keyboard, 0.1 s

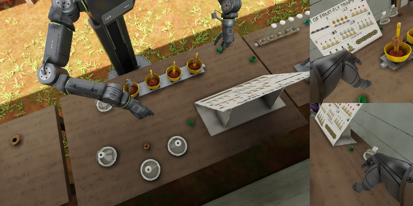R -96 743 269, 21 95 24, 76 0 -65, 35, tips 12 7 105, 12 71 106, 6 37 62, -9 34 54, -19 34 48. L 285 751 620, -29 95 -9, -29 0 96, 34, tips 13 -7 105, 13 -71 105, 5 -36 62, -8 -35 54, -18 -33 49. Base. Camera 841, -8 92 38, 100 8 0

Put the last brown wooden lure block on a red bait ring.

R> a2 f4 s25 e3 L> d14 f2 w15 x1 little 1 1 1
